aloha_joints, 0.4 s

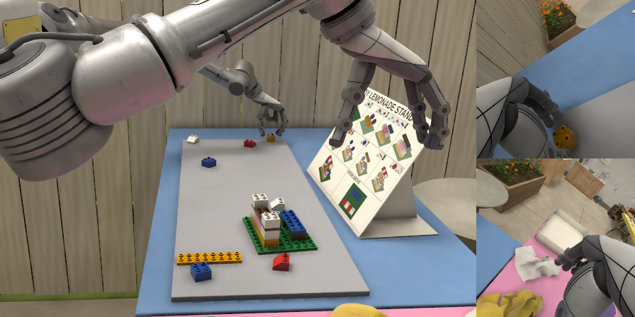R joints 61 73 -30 83 -108 81 -161, 689 -398 352, 0 0 -100, 100 0 0, 104, tips 9 -10 133, 25 112 135, 7 113 135, -11 113 131. L joints 53 73 -78 68 76 -29 31, 709 640 45, 0 0 -100, -98 -21 0, 42, tips 14 -22 134, 26 -80 135, 6 -80 135, -11 -43 71. Torso joints 702. Base. Camera 447 -998 538, 9 94 -34, 100 -8 2
[0.933, 1.282, -1.353, 1.195, 1.329, -0.504, 0.544, 0.40, 0.014, -0.022, 0.134, 0.026, -0.080, 0.135, 0.006, -0.080, 0.135, -0.011, -0.043, 0.071, 1.065, 1.266, -0.524, 1.443, -1.878, 1.419, -2.810, 1.00, 0.009, -0.010, 0.133, 0.025, 0.112, 0.135, 0.007, 0.113, 0.135, -0.011, 0.113, 0.131, 0.702, 0.000, 0.000, 0.000]

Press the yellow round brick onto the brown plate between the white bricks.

[0.919, 1.265, -1.353, 1.176, 1.319, -0.487, 0.547, 0.22, 0.016, -0.033, 0.134, 0.026, -0.069, 0.135, 0.006, -0.070, 0.135, -0.011, -0.044, 0.070, 1.065, 1.266, -0.523, 1.443, -1.877, 1.419, -2.810, 1.00, 0.009, -0.010, 0.133, 0.025, 0.112, 0.135, 0.007, 0.113, 0.135, -0.011, 0.113, 0.131, 0.702, 0.000, 0.000, 0.000]
